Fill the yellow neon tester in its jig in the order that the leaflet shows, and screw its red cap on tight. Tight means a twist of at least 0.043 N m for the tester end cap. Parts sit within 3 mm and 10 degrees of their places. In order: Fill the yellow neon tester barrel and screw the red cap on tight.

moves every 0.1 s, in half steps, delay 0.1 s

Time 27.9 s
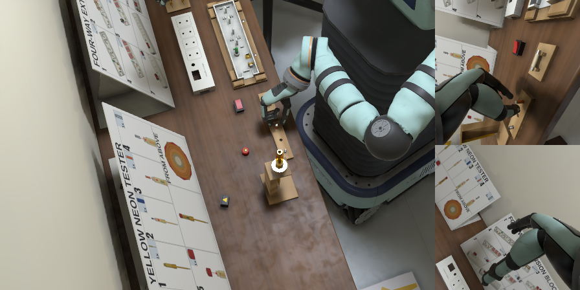C564 R459804486500600500418500443081t513490603i518589604m503590605e479767574 L507888449507589455599500514006t512474604i513447605m505463562e562828408

L502510501
L502506501
hold
hold
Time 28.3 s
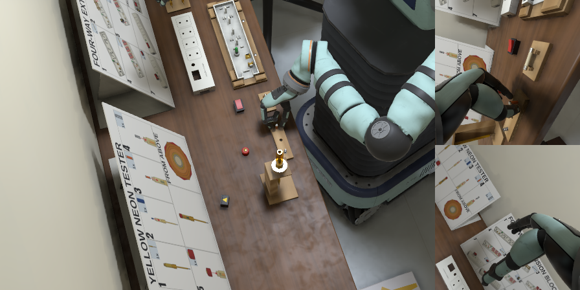C564 R459804486500600500418500443081t513490603i518589604m503590605e479767574 L507890449506589455599500514006t512474604i513447605m505463562e562830409

hold
hold
hold
L502496499
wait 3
Lt500496500i500505500
hold
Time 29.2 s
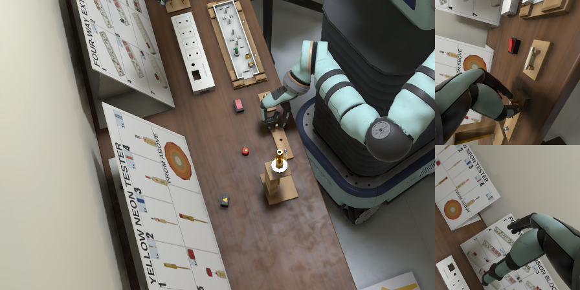C564 R459804486500600500418500443081t513490603i518589604m503590605e479767574 L507890449506589455599500514006t512474604i513447605m505463562e562830409

Li500505500
Lt501500500i500502500
Lt500499500i500502499m500500499
Li500502499m500500498
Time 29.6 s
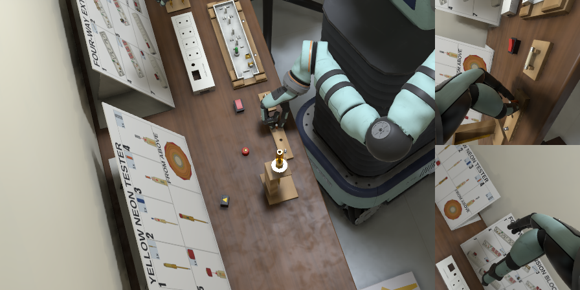C564 R459804486500600500418500443081t513490603i518589604m503590605e479767574 L507890449506589455599500514000t513470604i513452606m505463562e562830409

hold
hold
L502492501
L502488501m500500499
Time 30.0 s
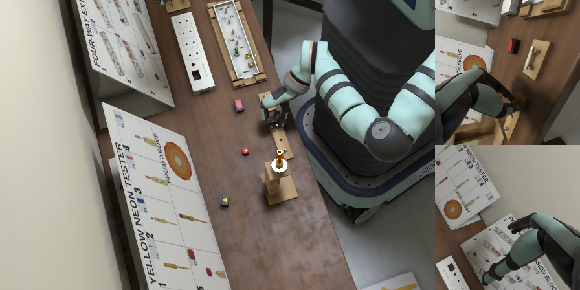C564 R459804486500600500418500443081t513490603i518589604m503590605e479767574 L507890449506589455599500514000t513470604i514453605m505463561e562830409

L504482501
L504476501
L502464499
L502448494
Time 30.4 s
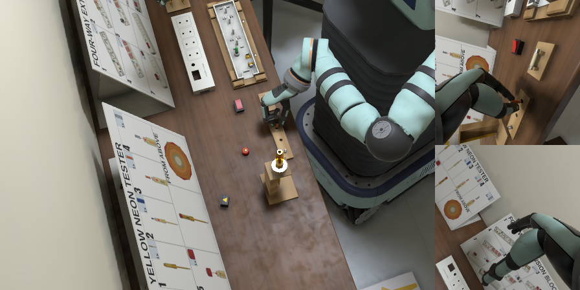C564 R459804486500600500418500443081t513490603i518589604m503590605e479767574 L507887449506589455599500514000t513470604i514453605m505463560e562828408

L502428486e501448482
L502412478
L502402469
L503398466
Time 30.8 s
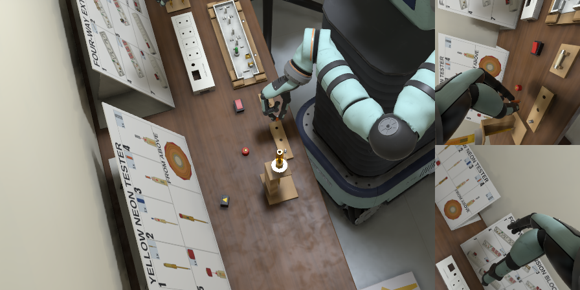C564 R459804486500600500418500443081t513490603i518589604m503590605e479767574 L507873446506589455599501514000t513470604i514453605m505463560e563818404

L504396464
L503398461
L502406449t501499500
L502422432
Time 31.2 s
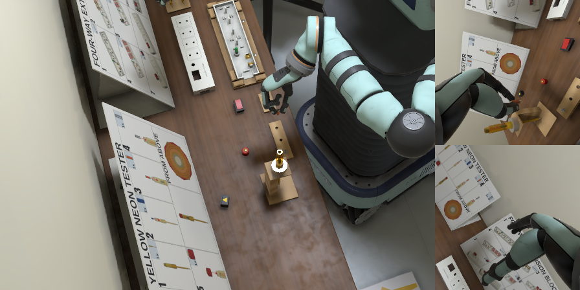C564 R459804485500600500418500443081t513490603i518589604m503590605e479767574 L507851438506589455599501514000t513470604i514453605m505463560e569803399

L502450419
L501476415
L502492428
L501500444
